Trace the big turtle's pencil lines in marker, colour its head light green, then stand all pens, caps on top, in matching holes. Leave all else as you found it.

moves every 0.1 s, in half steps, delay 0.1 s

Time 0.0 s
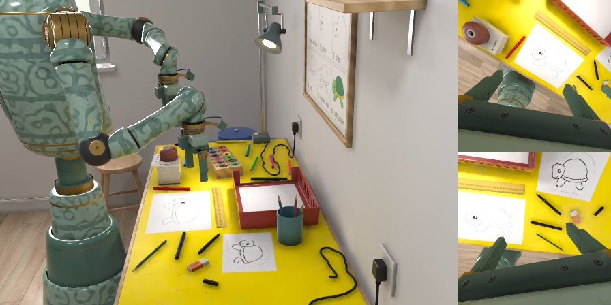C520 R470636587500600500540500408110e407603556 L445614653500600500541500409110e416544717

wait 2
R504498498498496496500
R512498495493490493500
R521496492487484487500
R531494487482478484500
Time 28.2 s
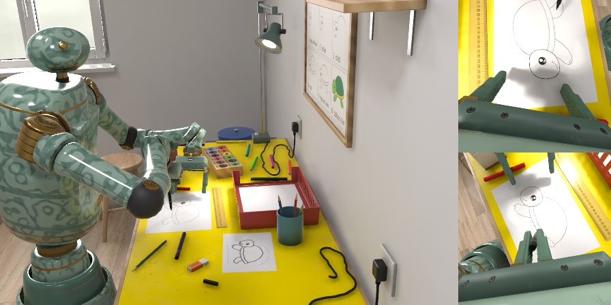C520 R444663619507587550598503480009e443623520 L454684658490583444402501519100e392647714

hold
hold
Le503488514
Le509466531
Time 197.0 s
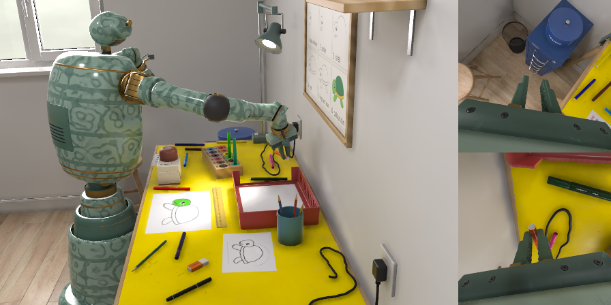C520 R547669707519592534412532464011e484601642 L402632853545585528553500415023e307600843

R479476532473428473500
R477478533471428475500
R478478535469428477500
R476480537470428479500
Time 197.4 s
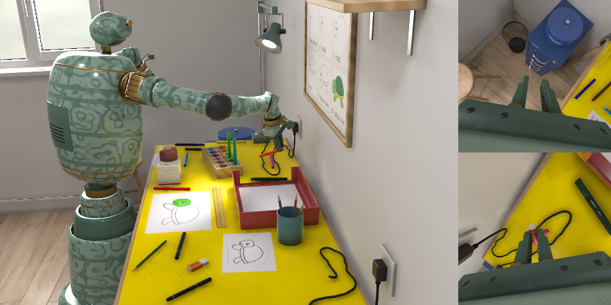C520 R543664715522594525454533418011e485601645 L402632852545585528553500415023e307600843

R476480537470426479500e513496525
R474484537470426483500e515496531
R470486539468428485500
R466490542466426487500
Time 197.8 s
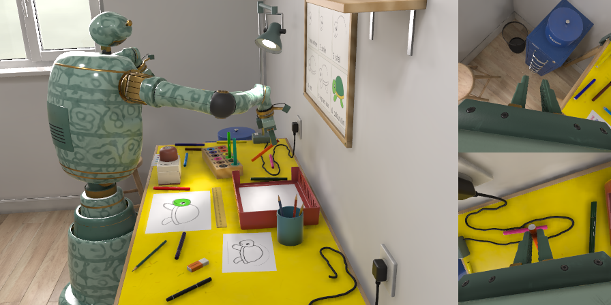C520 R537660723525596515511513401011e488601651 L402632852545585528553500415023e307600843

R466490544467426489500
R465494546467426491500
R463498546467428491500
R459504549465428494500
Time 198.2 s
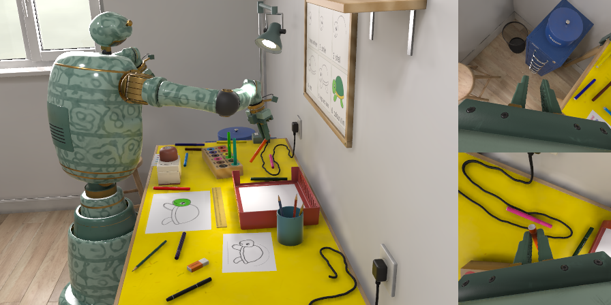C520 R529659733527596505562486423011e491602660 L402632853545585528553500415023e307600843

R455508553465426496500
R454512557466426500500
R452516559464426502500
R450522564464428504500
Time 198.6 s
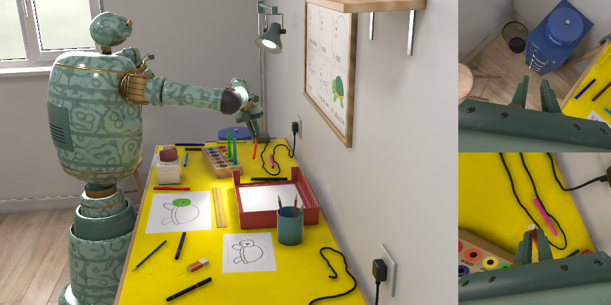C520 R520661745530595495592470475011e493604674 L402632853545585528553500415023e307600843

R449528566464428504500
R445534570462426506500
R446538574463428508500
R446544578463428510500
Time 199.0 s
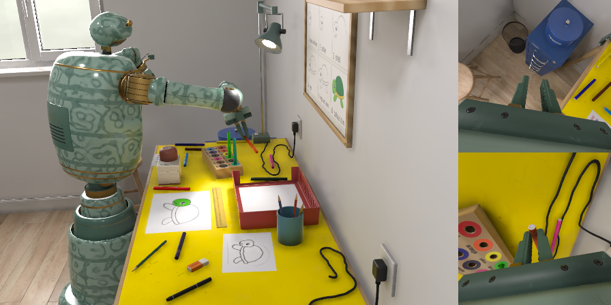C520 R508668760532594485590475536011e492608694 L402632852545585528553500415023e307600843

R450546576465432510500
R460546561473446509500
R474546539483466508500
R486538520490482505500
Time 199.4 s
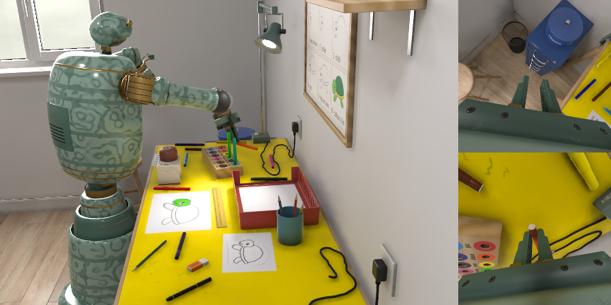C520 R499678775534591476565496576011e483615716 L402632853545585528553500415023e307600843

R495530507496490500500
R498520502500496500500
R498514500
R500508500500500500500
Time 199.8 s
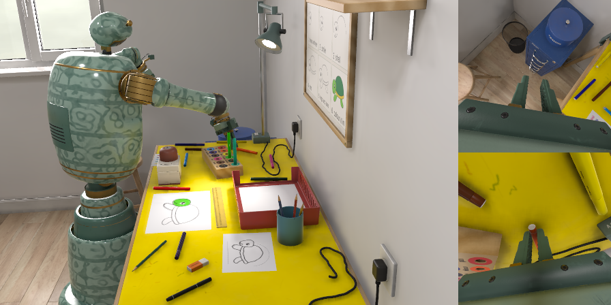C520 R497684777534591475560499580011e479619720 L402632853545585528553500415023e307600843

hold
hold
hold
R500498498500500500516
hold
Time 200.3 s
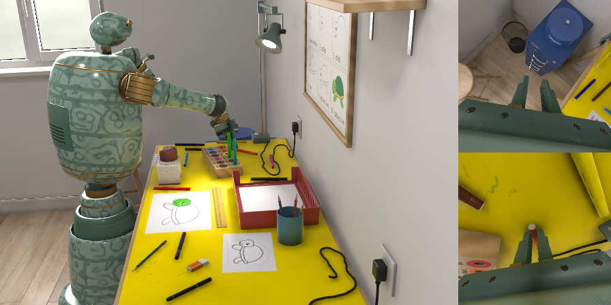C520 R497685777534591475560499580011e479619720 L402632853545585528553500415023e307600843

hold
hold
R498486502502502500500
R492460505504508500500
